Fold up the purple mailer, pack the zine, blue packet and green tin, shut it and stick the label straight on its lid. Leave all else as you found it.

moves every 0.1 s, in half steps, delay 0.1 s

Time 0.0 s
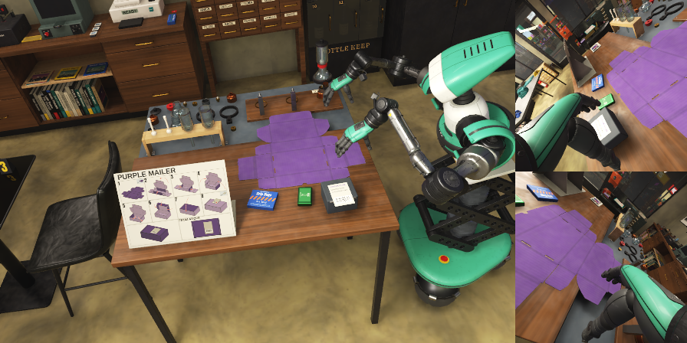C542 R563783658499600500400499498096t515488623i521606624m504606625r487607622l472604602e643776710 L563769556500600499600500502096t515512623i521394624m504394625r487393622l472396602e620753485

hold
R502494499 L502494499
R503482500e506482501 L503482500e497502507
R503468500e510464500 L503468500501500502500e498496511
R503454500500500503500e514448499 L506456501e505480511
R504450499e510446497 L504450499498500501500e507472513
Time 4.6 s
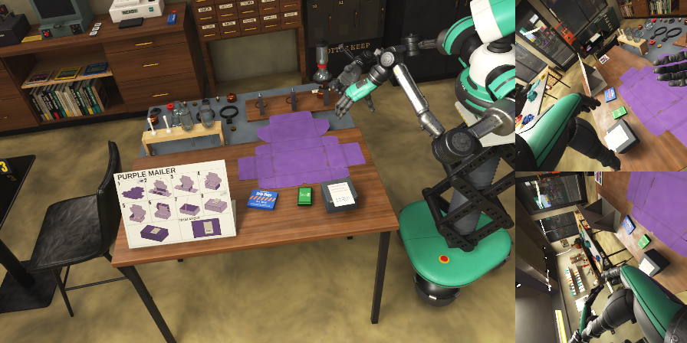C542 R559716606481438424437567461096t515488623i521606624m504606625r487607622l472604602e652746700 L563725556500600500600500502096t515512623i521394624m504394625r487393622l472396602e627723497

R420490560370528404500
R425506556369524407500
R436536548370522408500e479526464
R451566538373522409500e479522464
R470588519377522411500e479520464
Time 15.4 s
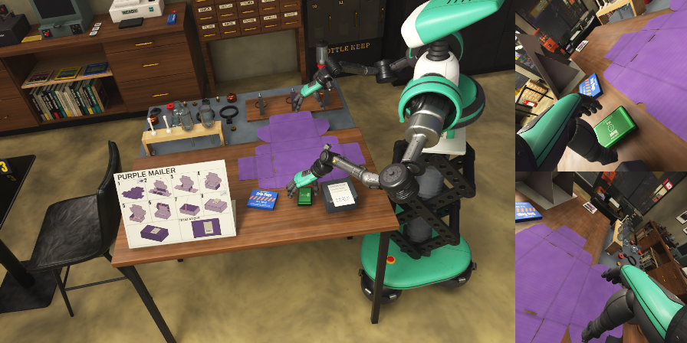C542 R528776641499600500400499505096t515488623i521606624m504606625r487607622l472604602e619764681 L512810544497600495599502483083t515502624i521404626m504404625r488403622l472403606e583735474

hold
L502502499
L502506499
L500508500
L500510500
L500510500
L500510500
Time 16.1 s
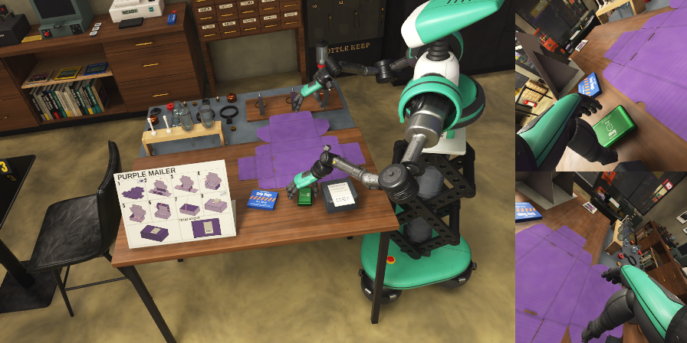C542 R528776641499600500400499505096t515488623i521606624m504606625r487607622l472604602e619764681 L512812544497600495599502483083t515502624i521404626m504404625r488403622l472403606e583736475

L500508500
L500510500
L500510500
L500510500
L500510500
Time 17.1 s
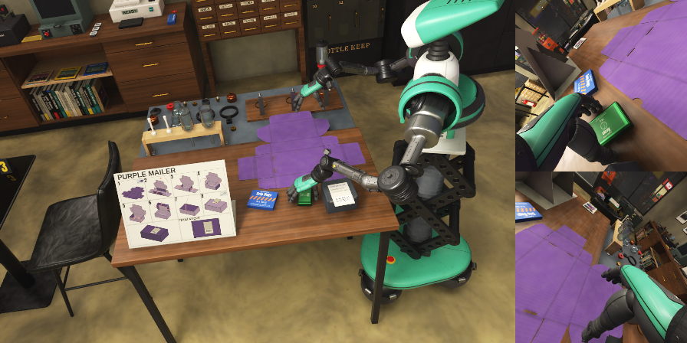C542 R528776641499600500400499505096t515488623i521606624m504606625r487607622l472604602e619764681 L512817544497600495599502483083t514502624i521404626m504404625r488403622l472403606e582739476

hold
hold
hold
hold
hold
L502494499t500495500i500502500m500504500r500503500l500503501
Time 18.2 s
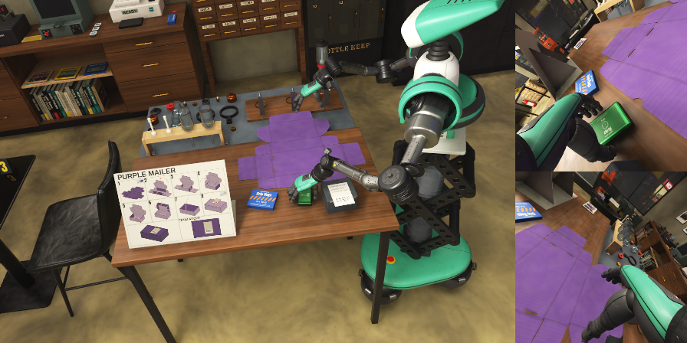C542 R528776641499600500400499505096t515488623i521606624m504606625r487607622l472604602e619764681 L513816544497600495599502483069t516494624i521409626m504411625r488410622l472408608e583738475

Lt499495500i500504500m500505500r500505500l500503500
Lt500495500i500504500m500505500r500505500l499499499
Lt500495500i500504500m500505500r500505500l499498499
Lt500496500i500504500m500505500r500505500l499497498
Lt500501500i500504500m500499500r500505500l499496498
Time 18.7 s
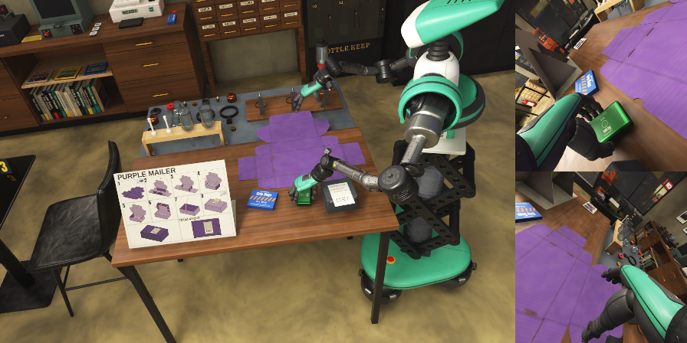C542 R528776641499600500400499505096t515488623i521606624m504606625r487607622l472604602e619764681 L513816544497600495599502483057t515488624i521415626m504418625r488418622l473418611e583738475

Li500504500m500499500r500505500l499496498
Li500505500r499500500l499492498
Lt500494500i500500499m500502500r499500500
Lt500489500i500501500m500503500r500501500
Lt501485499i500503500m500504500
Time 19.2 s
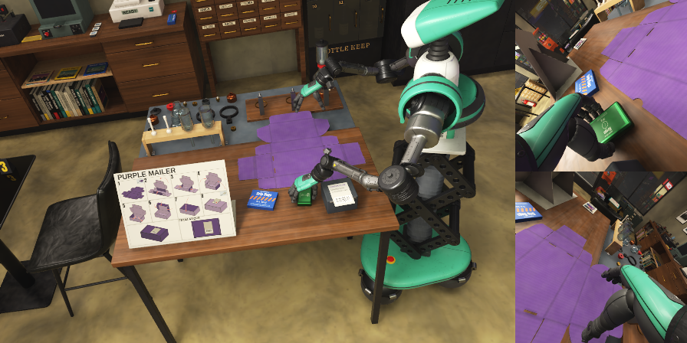C542 R528776641499600500400499505096t515488623i521606624m504606625r487607622l472604602e619764681 L513816544497600495599502483056t515489624i521418625m504418625r487420622l472411609e583738475

Lt500488499i500506500
Li500507500m500505499
hold
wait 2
R495516479 L499484496
R488532459 L498470487
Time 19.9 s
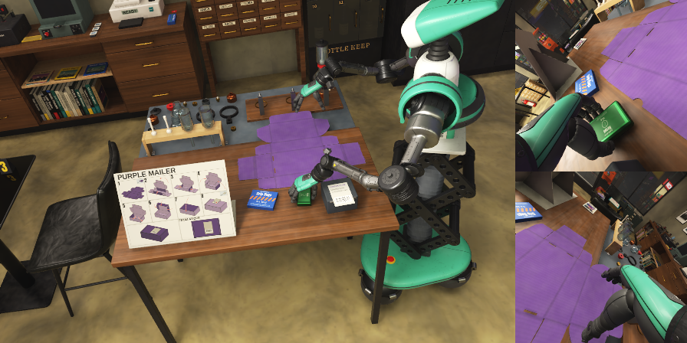C542 R528776641499600500400499505096t515488623i521606624m504606625r487607622l472604602e619764681 L513816544497600495599502483054t515487625i521418626m504419625r487420622l472410609e583738475

R485538449 L495464466501502502500
R487538451 L496468444501504502500
R487538451 L495480425500504500500
R487540451 L494494416500506500500
R487540451500502500500 L494504416500506500500
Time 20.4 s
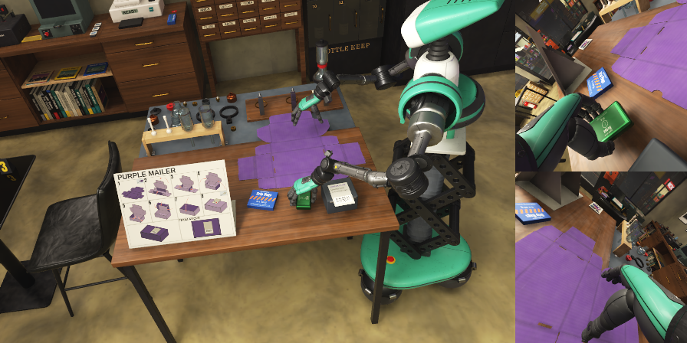C542 R524786628499600500400499505096t515488623i521606624m504606625r487607622l472604602e615767674 L512809531496600495598503481054t515487625i521418626m504419625r487420622l472410609e587726470

R487538451 L493510421500504500500
R487538451 L495520435500504500500
R487538451 L498528452
R485538452 L500528476
R487534455 L500522493
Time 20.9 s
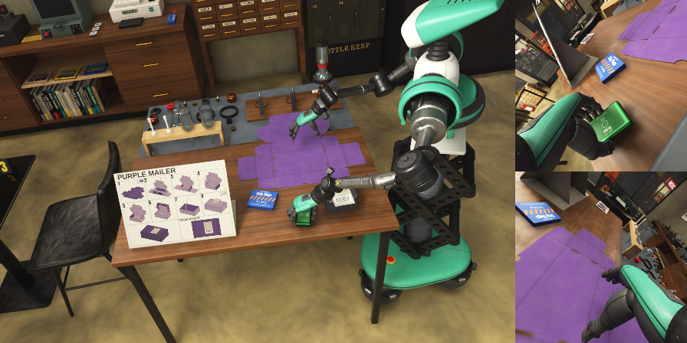C542 R521796615500600500400500506096t515488623i521606624m504606625r487607622l472604602e612769665 L510813514496600496597503477054t515487625i521418626m504419625r487420622l472410609e590717467

R492522471 L500514500
hold
hold
hold
hold
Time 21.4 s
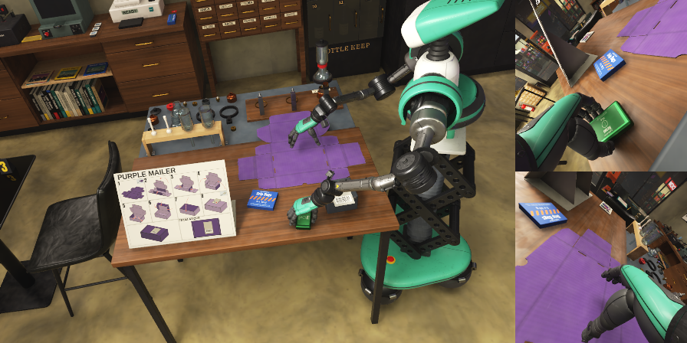C542 R519800610500600500400500506096t515488623i521606624m504606625r487607622l472604602e610770660 L510816514496600496597503477054t515487624i521418626m504419625r487420622l472410609e590719468

hold
Lt500494500i500503500m500502500r500501500
L502500499t501500500i500501500m500501500r500501500
L502498499501500502500t500501500i500499500m500499500r500499500l500499500
L500496500t500501500i500498500m500498500r500498500l500498499
Lt500502500i500497500m500497500r500497500l500497499
L500496500t500503500i500497500m500497500r500497500l500496499
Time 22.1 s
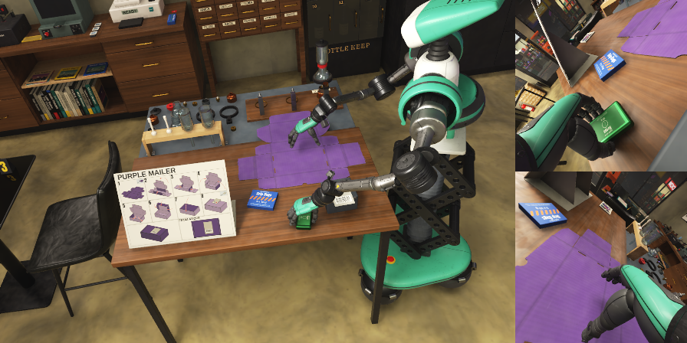C542 R519800610499600500400499506096t515488623i521606624m504606625r487607622l472604602e611770660 L510815514495600496597504477058t516489625i521416626m504417626r487418622l473410609e590719467

L500496500i500499500r500497500l500497499
Lr500497500l499500500
Ll500502501
Ll500503501
L500494500t499503500i500497500m500496500r500496500l501500500
R500502500 L500472500t499509500i500491500m500491500r500491500l500494498
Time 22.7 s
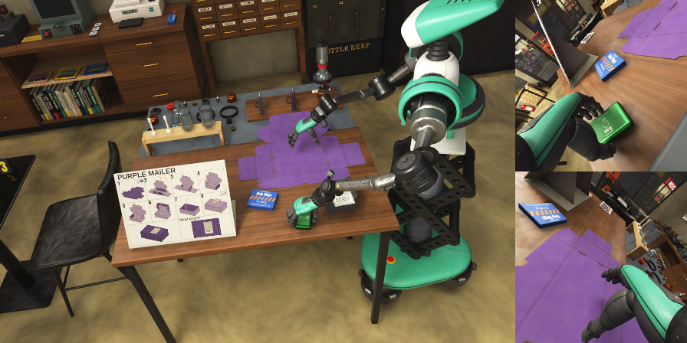C542 R519800610499600500400499506096t515488623i521606624m504606625r487607622l472604602e611770660 L510815514495600496597504477062t516492625i521414626m504415626r487414622l472410609e590718467

R500506500 L498446501t500511500i500489500m500489500r500489499l500492497
R500510500 L497432512500506500500t500508500
R502510499 L493432527500516500500
R500508500 L484438556499534498500
R500508500 L474444580500550497500
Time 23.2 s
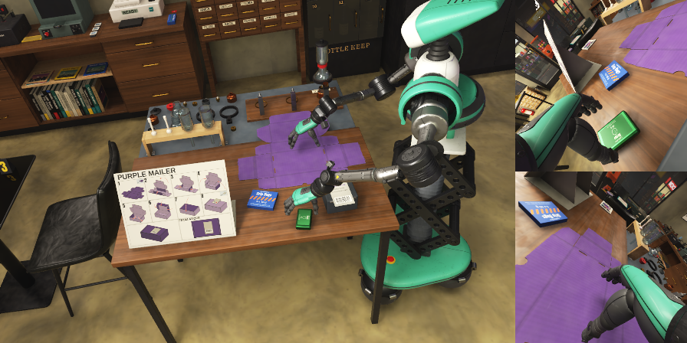C542 R519802610499600500400499506096t515488623i521606624m504606625r487607622l472604602e611771660 L509802517495600496596504472085t515503625i521403626m504403626r487403621l472402606e592711467

R500510500 L470456595500558497500
R500510500 L470468598500560497500
R500508500 L469490601500564497500
R500508500501502502500 L469510604502566499500e438600557
R500510500 L468520607502566499500e430594577
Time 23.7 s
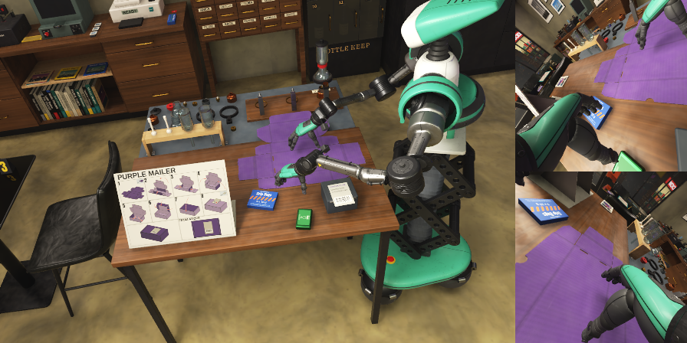C542 R519804610499600500400499506096t515488623i521606624m504606625r487607622l472604602e611771659 L502793540497600498571501429085t515503625i521403626m504403626r487403621l472402606e584728472

R500510500500500500500 L467522608500566500500
R501508502 L470534605500564500500
R501508502 L472548601502560499500
R500508500 L473556596502558499500
R500508500 L475552589500554500500
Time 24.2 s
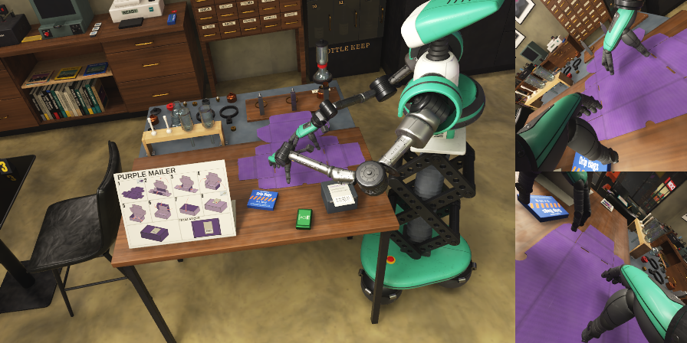C542 R519807610499600500400499506096t515488623i521606624m504606625r487607622l472604602e612772659 L493802570500600501515501401085t515503625i521403626m504403626r487403621l472402606e562750504

L485532558498536501500
L494510522
hold
L502500496
hold
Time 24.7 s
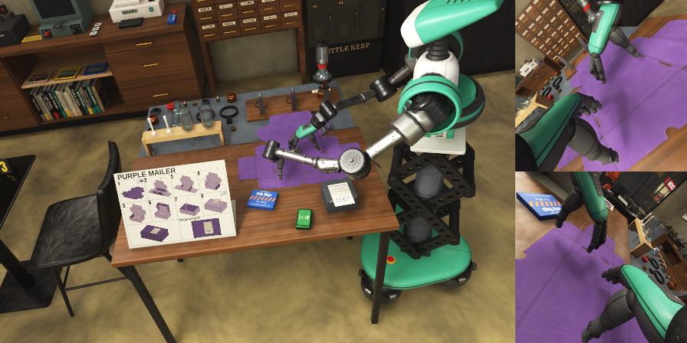C542 R519808610499600500400499506096t515488623i521606624m504606625r487607622l472604602e612772659 L491808581500600500494500400085t515503625i521403626m504403626r487403621l472402606e558751516

hold
R498516501 L498518501502500499500
R500530500 L501532502
R500532500e504502502 L503536500
R500522500 L502526499
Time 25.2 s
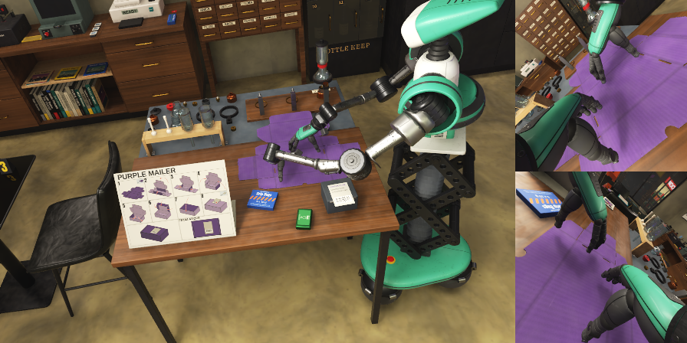C542 R519811610499600500400499507096t515488623i521606624m504606625r487607622l472604602e613772659 L491811581501600501494501400085t515503625i521403626m504403626r487403621l472402606e558752517

R500512500 L500514500
hold
hold
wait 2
L500500500
R500502500 L500504500
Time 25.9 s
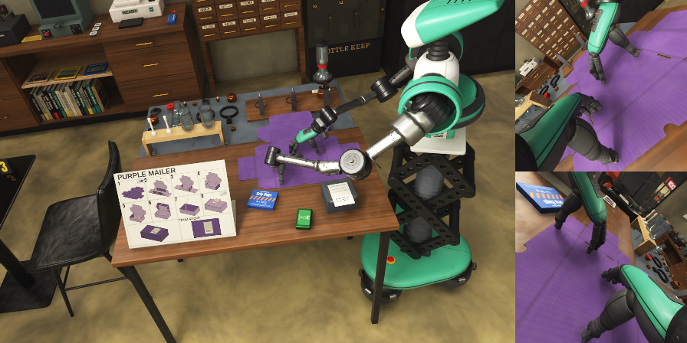C542 R519814610499600500400499507096t515488623i521606624m504606625r487607622l472604602e613773659 L491815581500600501494501400085t515503625i521403626m504403626r487403621l472402606e558753518

R500506500 L500508500
R500510500 L502508499
R500510500 L501508502
R500510500 L503510500t500497500m500501500
R500510500 L502510499t500491501i500503500m500502500
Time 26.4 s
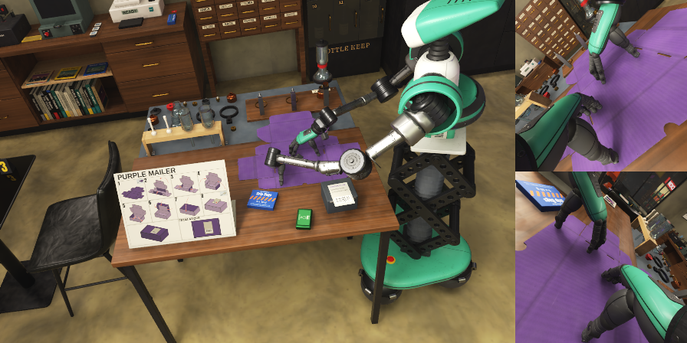C542 R519816610499600500400499507096t515488623i521606624m504606625r487607622l472604602e613773659 L491816581500600501494501400086t515504625i521403626m504404625r487403621l472402606e558754519

Lt501486502i500506501m500503500
L500510500t501488501
Lt501491501i500501500m500503500
Rm501500501 Lt500494500m500501500
R501508502 L504512502t500498500i500498499m500499500
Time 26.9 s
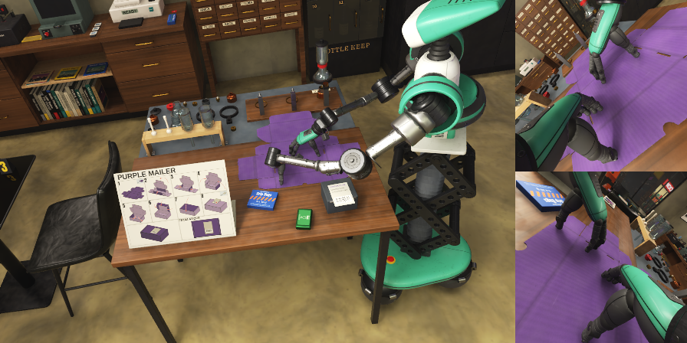C542 R519816610498600500400497507096t515488623i521606624m503607625r487607622l472604602e614773659 L491816580500600501494501400079t515500625i521408626m504405625r487403621l472402606e558754519

R511510505499494496500 L519510499502494499500t500499500
R521510509499486496500 L536510496502488499500t500499500
R530510511499484496500 L549510492502484499500t503500501i500498500
R533510511499484496500m501494502 L551510493502484499500
R531510512499482496500m501493502 L551510493500482497500t505501500
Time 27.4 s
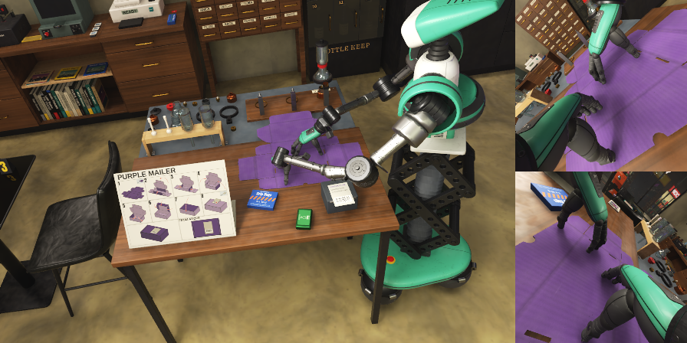C542 R523816611498600500400498498096t516488623i521606624m504612624r487607622l472604602e617774662 L497816580499600501502501400082t510501624i521405626m503404625r487403621l472402606e562756511

R529510513500480497500m500491502 L553510494500482497500
R528510515500480497500m500490502 L553510494503482498500t505499500i500501500
R529512516499482496500t498499500m500490502 L552510497503482498500t504500501
R524512520499482496500m500490502 L548510502500480497500t505503500i500499499m501499500
R519512526499482496500 L543512508500480497500t506504500
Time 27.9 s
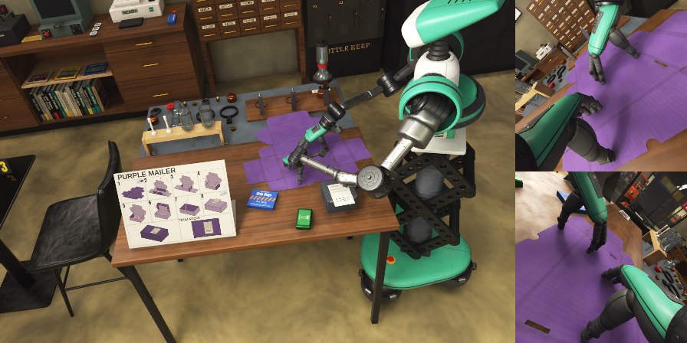C542 R529816614497600499402497481096t516488623i521606624m505609625r487607622l472604602e622774670 L509816579499600501518501402081t510500624i521405626m504404625r487403621l472402606e570756498

R495500496500504500500t498500500m499491502 L490500500500504500500t507504500i500498500
R489500488m498491501 Lt508503500
Rt499501500 Lt503502500
Rt500501500m499499500 Lt499500500
Rt501501500m499501500 Lt498499500
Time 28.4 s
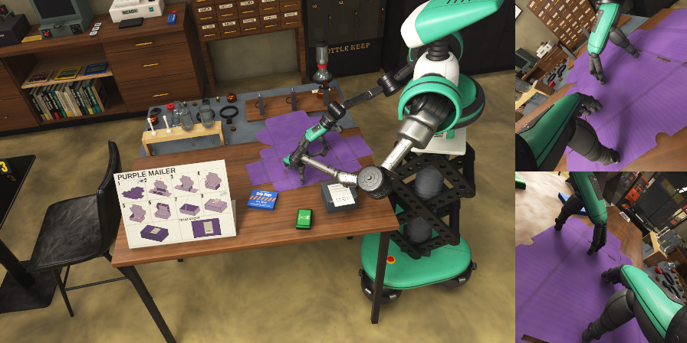C542 R529816614496600499402496481096t514487623i521606624m504600626r487607622l472604602e623774671 L509816579499600500518501402087t517504624i521403625m505403625r487403621l472402606e571756497

R505504506500498497500m499502500 L507500503500498500500t497499500
R512508523502486496500m499503500 L530506511502484499500
R520510542502474496500m499503500 L554510518502472499500t499500500
R517508537502480496500 L548508515502478499500t502499500
R510508520m499498501 Lt506499501m500500501
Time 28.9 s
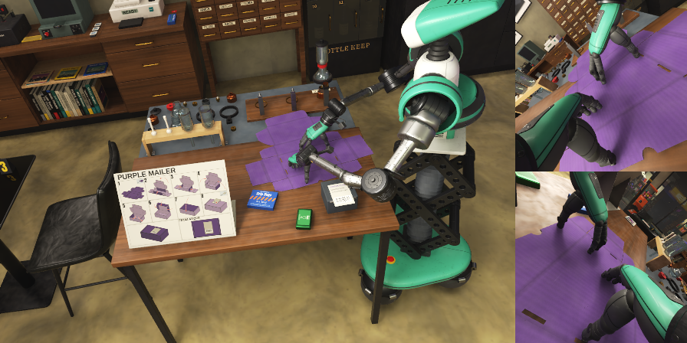C542 R531816618497600500405497470096t515488623i521606624m504608625r487607622l472604602e625772675 L516817581499600501530501405087t510505624i521403625m504403625r487403621l472402606e573756494

Lt507498501
Lt507497501
Rt499499500m499496501
Lt506496501m499500500
Rm499495501 Lt506496501
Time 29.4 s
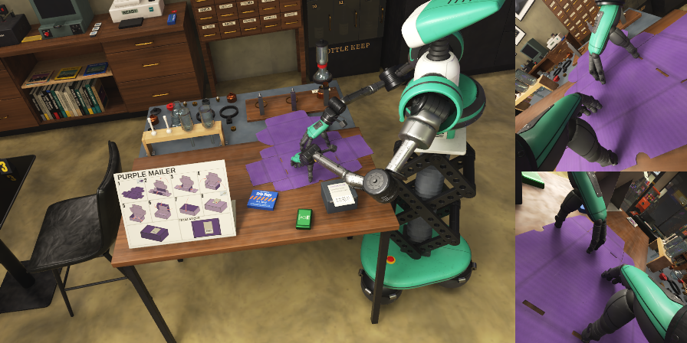C542 R532816619497600500405497469096t515488623i521606624m504608625r487607622l472604602e626771677 L517816582499600501531502405087t513505624i521403625m505403625r487403621l472402606e574756493

Rt500500499 L501510502499498498500t506496501
R501510502m499495502 Lt507495501
R502512503m499494502 L502512499
R502514503t500502501
Rt500501501 L502514499t505494501
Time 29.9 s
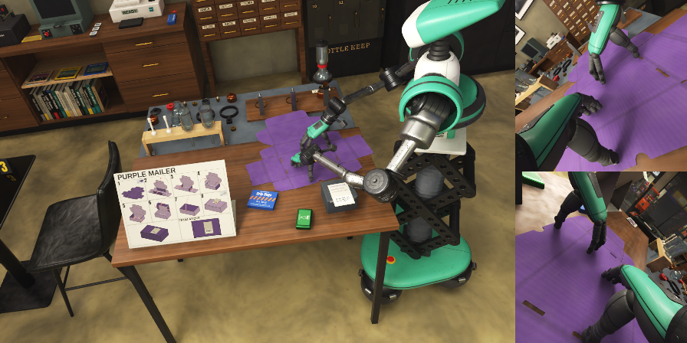C542 R532816619496600499405496469096t515488622i521606624m504608625r487607622l472604602e626771677 L517816582499600501532501405087t515505624i521403625m504403625r487403621l472402606e574756493

Lm499501501
Rt500501501
Rm500493501 Lt505494501
Rt500501500
L503514500t505493501
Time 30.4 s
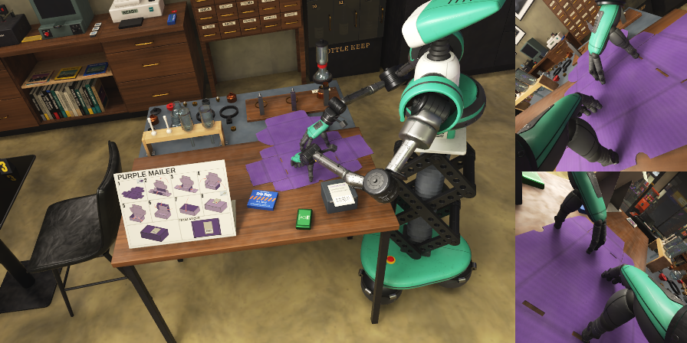C542 R532816619496600499405496469096t515488623i521606624m504607625r487607622l472604602e626771677 L517816582499600501532501405087t515504624i521403625m504403625r487403621l472402606e574756493

R507516507501496494500 L512514503500494497500
R512516513501490494500m500493502 L525514504500488497500
R516514518501486494500t500502500 L533514508500486497500
R515516521499486496500m501491502 L534514513499486498500t506493502
R511516522499486496500t499502500m501491502 L530514515499486498500m501503501
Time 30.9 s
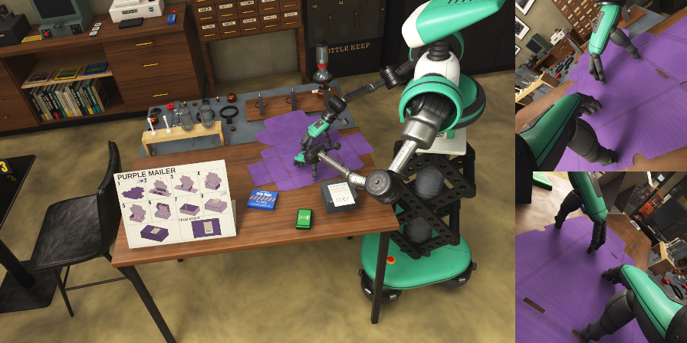C542 R533816621496600499408496462096t516489623i521606624m503608625r487607622l472604602e627770679 L521816583499600501538501408086t514503624i521403625m503402625r487403621l472402606e576756492

R508516524501486494500t498502500 L529514516500486497500m501503500
R507516527502486496500t497502500 L526514519500486497500t506494501
R505516528502488496500t496502500m501490502 L526514519500486497500m501502500
R505516521501492494500m500490502 L519514513502490499500
Rt495502500 Lm502502501
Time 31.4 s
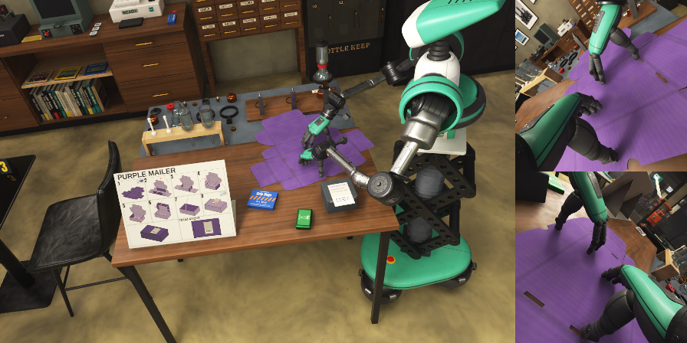C542 R535816626496600498412496452096t518491623i521606624m505607625r487607622l472604602e629767684 L527817587499600500549501413084t515502625i521403625m503403625r487403621l472402606e578759492

R503516508
Rt495502500m500489502 Lt507496500
Lm501501500
hold
Rt496501500m499489502
Lt506496501
hold
Rm499489502
hold
Lt506497501
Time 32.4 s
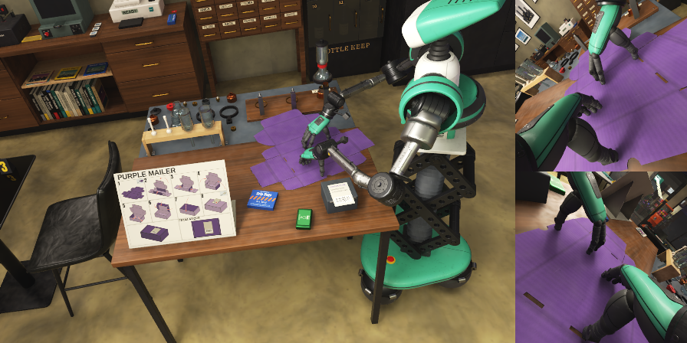C542 R535816626496600497413496451096t516491622i521606624m504607625r487607622l472604602e629767685 L527817587499600500550501413084t515502624i521403625m504404625r487403621l472402606e579759492

R503516508504500495500 Lm500501500
Lm500500501
Rm499489502
R503508508t498513503i500495501m500491501r500494500l500496502 L503506500t501494500i500505500m500506500r500507500l500504502
R502496506t499518502i500489501m500488500r500489500l500492504 L503490500t500489500i500511500m500511500r500512500l500509503
R504484502t499508502i500488501m500488500r500488500 L494478505t499489500i500511500r500513500l500510503
R506474495t500501500i500488500m500488500r500488500l500495502 L481472511500498500500t499489500i500511500m500511500r500513500l500510502
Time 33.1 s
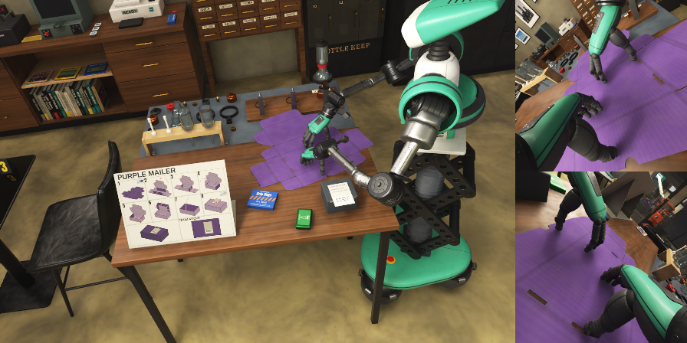C542 R535815627498600499413497451081t515501625i521597626m504598625r488598622l472599605e629767685 L528815587499600500550501413069t516495625i521411626m504412625r487412621l472409608e579759492

R519474486i500489500m500488500r500488500l501494503 L469478522500498500500t499490500i500511500m500512500r500512500l500511500
R534484476502502499500i500489500m500488500r500488500l501490503 L458486530500496500500t500491500i500512500m500512500r500512500l500512500
R544492469502504499500i500489500m500488500r500488500l500486502 L451492538500496500500t500491500i500511500m500505500r500505500l500510500
R546494465500504497500i500489500m500488500r500489500l500485501 L448494540500496500500t500493500i500506500m500505500r500504500
R546492465500504497500t500514501i500496500m500498500r500496500l500494500 L446494538501496502500t500497500i500503500
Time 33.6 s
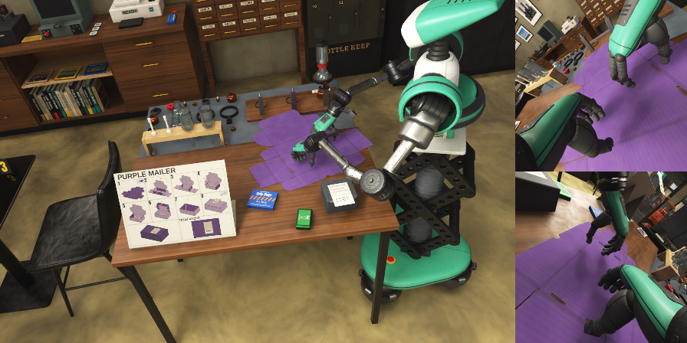C542 R543811622499600500412499453067t515498624i521579626m504580625r488579622l472583609e631767686 L518811594500600500552500415039t515480625i521428626m504426626r487427621l472426609e574761499

R547492466t500503500i500498500m500499500r500499500 L448494537501494502500t500496499i500503499m500502499
R547492466500504500500t500506500i500498500m500497500r500498500l500497500 L448494537500494500500t501485496i500509498m500505498
R547494466500504500500t500507500l500497500 L449494539500496500500t500499500i500499500m500501500
R547498466502504499500t500512500 L449496539500496500500i500497501
R547502466500504497500t500512500 L448500537501496502500
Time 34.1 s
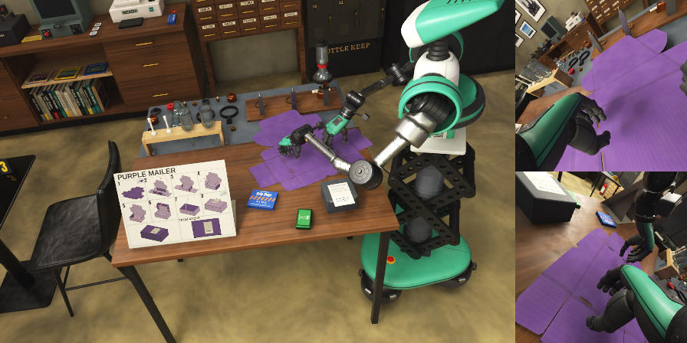C542 R555809613499600500410499456050t515509625i521574626m504574625r488574622l472576609e636770685 L504809604500600501555500417025t515472623i521433625m504431625r487429621l472427609e566762514

R547504466500504497500t500505499i500497499m500498499 L448502537501496502500
R547502466502504499500t501516497i500491498m500495499 L448502537501494502500
R549502465t500503500i500501500m500501500 L448502540
R547502466500504500500t500508499i500498500m500499500 L448504540500496500500
R544504469t499496501i500505501m500503501 L449504539500496500500
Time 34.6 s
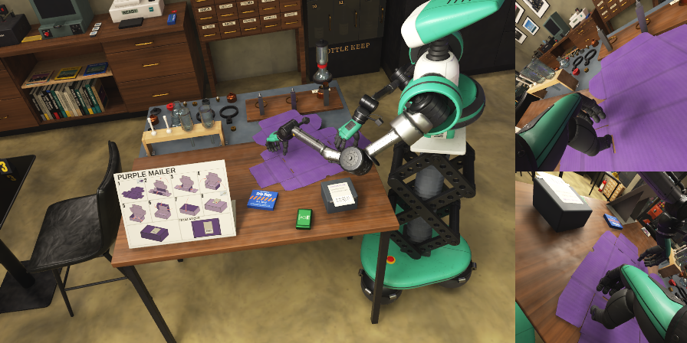C542 R567810604500600501409501459032t516523624i521570625m504572625r488574622l472576609e640774681 L490810614500600501558501419032t515476624i521430626m504430625r487429621l472427609e561760530

R541506471500504497500e509510489 L448504537501494502500
R531510478 L458506530
R515516490 L479514515
R503520498 L495520503
R500520500 L500524497
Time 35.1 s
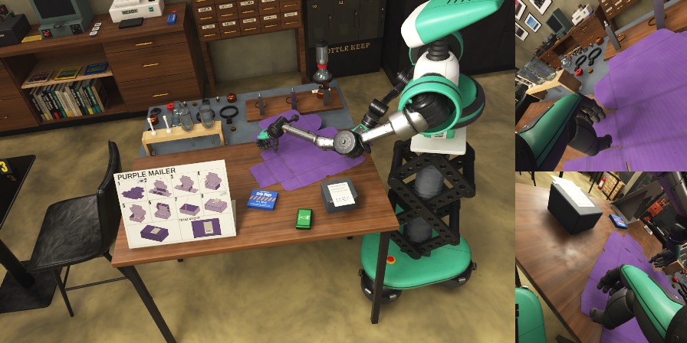C542 R575812599502600501408502462037t515521624i521573625m504573625r488574622l472576609e643776678 L481812622500600501561501421032t515476624i521430626m504430625r487429621l472427609e557754546

R500516500 L500518500
hold
L500502500
hold
hold
hold
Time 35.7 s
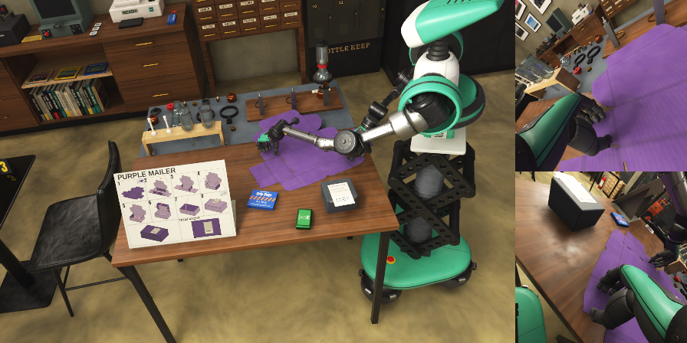C542 R575815599502600501408502461037t515521624i521573625m504573625r488574622l472576609e644777678 L481815621500600502561501421032t515476624i521430626m504430625r487429621l472427609e558754548

hold
R500504500 L500504500
R502510499 L500510500
R502514499 L500514500
R503516500 L502516499
hold
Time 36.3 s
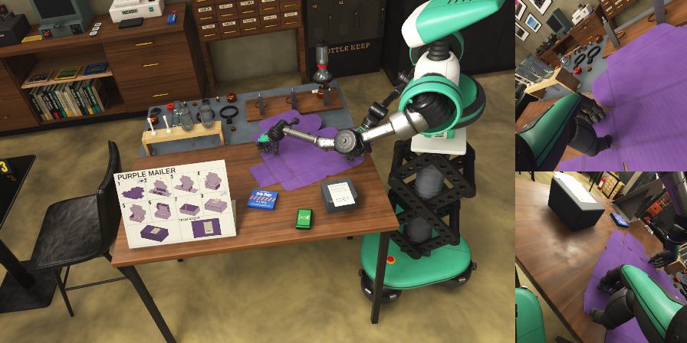C542 R574815599500600500408501462037t515521624i520572625m504573625r488574622l472576609e645777678 L481816622500600502561502421032t515477624i521430626m504430625r487429621l472427609e558754549

hold
Ri501502500
Ri501502501
hold
Ri501502501
R502514503502498496500 L502516499500498500500t501500500
R508514519502494496500i501503501m500502500 L503516498500494500500
R516512536502490496500 L506514498500490500500
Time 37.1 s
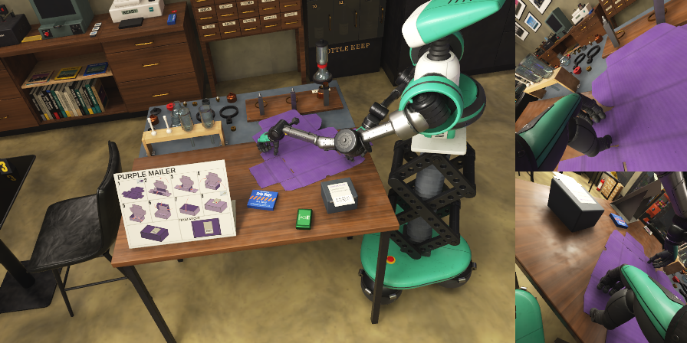C542 R575816599500600500408500461037t515521624i521572625m504573625r488574622l472576609e645777679 L481816622500600501561501421032t514477624i521430626m504430625r487429621l472427609e558754549

R519512548502488496500 L509514499500488500500t502500501
R517514552504488495500i499496500m500499500 L512514499500486500500
R515512551504488495500i499493500 L512516499500486500500t504503501
R511512549505486497500i499491499 L508516497500486500500
R508512549505486497500i498490499 L505516494499486498500t505505501
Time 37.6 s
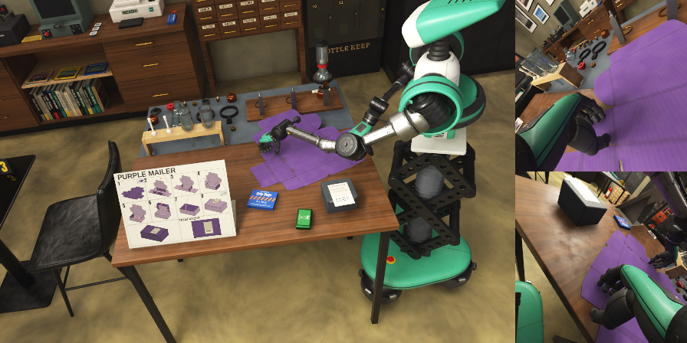C542 R578815607500600499412499452042t515520624i523580626m504574625r488574622l472576609e650769689 L482816621499600501569501428028t513473624i521430626m504430625r487429621l472427609e559756545

R505512548504488495500i498490499 L504516492499486498500t504506502
R503512549504488495500i498491499 L504516492499486498500t503507502
R503512545502488496500i499492499 L504516492500486500500
R503512532503492498500 Lt502509501
Lt501510501
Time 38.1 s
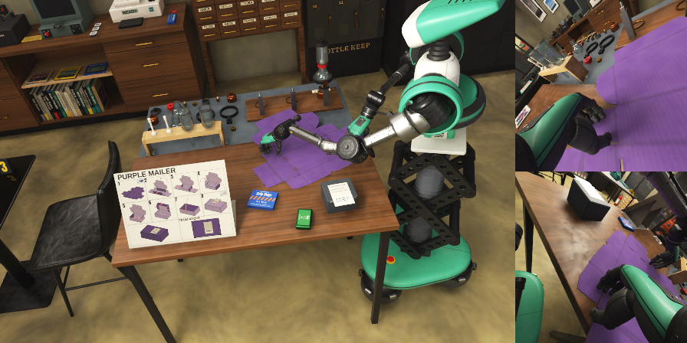C542 R580816618500600499419499441037t515520624i521572625m504573625r488574622l472576609e654760698 L483816620499600501577501437028t516473624i521430626m504430625r487429621l472427609e560758544

Ri499497500
Lt500511502
R500508507 L503514498t500512502
R500496507i499498500m500500501 L503504498
R498484504i499499500 L499492496t500513501
R494478482498498501500i500501500 L487484489502500503500t499509501
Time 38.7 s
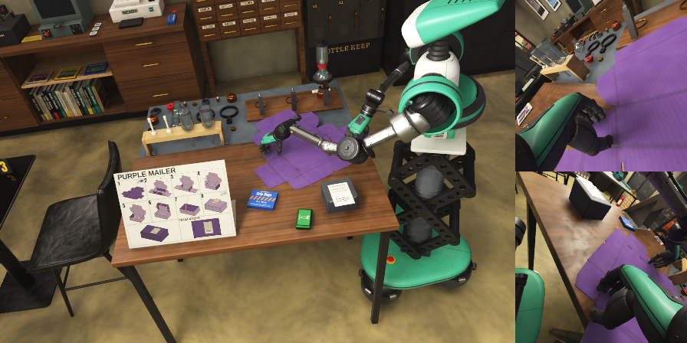C542 R580815620500600500420501440036t515520624i520569625m504573626r488574622l472576609e654759699 L483816620500600501578501438036t517480625i521430626m504430625r487429621l472427609e560758543

R496480461495498506500i501503500 L476478483507502507500t499500500
R497486448493498510500i501503500m500500499 L467484475509504509500t499493499
R496490444493498510500 L460488472508506511500t499492499
R495494442491496511500 L457494472509504513500t499494499
R496500444491496511500i500501500 L457500472511504512500
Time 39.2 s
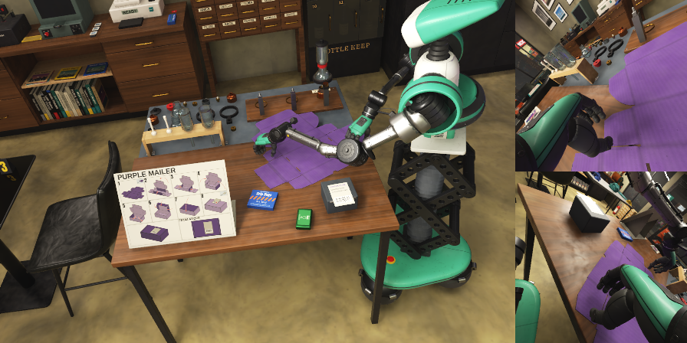C542 R578811608494600495421492439038t515520624i521572625m504573625r488574622l472576609e652764695 L475812615492599507576510435034t515479625i521430626m504430625r487429621l472427609e559758539

R496504444491498511500 L457506472510504510500
R498504445491498511500 L457506472508504511500t500499500
R498510457493498510500 L472510481506504508500
R499514471 L485514489503502505500
R501518487498498504500 L496518498
